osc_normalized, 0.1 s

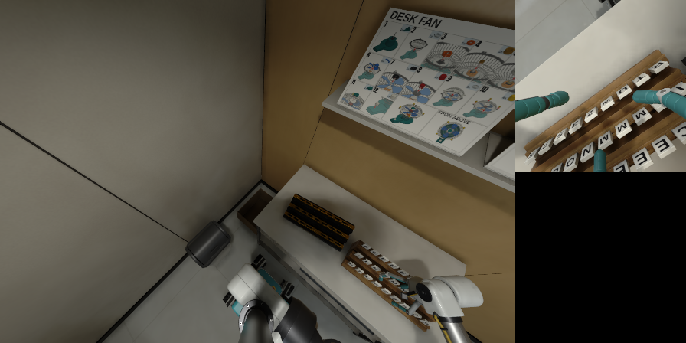R 419 -408 212, 0 0 -100, 91 40 0, 87, tips 0 -49 200, 44 25 200, -43 25 200. Base. Camera 33 36 1127, 41 38 -83, 67 -74 -1

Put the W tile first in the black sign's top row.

[0.024, -0.003, -0.036, -0.005, -0.002, -0.054, 0.24, 0.000, 0.023, 0.000, -0.019, -0.013, 0.000, 0.019, -0.011, 0.000, 0.000, 0.000, 0.000]
